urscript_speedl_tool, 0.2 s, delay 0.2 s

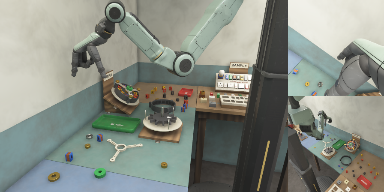R -226 170 789, 0 100 0, -96 0 27, 81, tips 20 -13 147, 20 121 150, 8 53 96, -14 48 84. Base. Camera 512, 0 32 95, 100 0 0

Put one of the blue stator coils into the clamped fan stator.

speedl(in_tool([-0.065, -0.028, 0.033, 0.02, 0.01, -0.11]), a=5)
rq_move(88)
set_thumb([0.001, 0.024, 0.005])
set_index([0.000, -0.038, 0.004])
set_middle([0.000, 0.000, 0.000])
set_ring([0.000, 0.000, 0.000])
set_base([0.000, 0.000, 0.00])
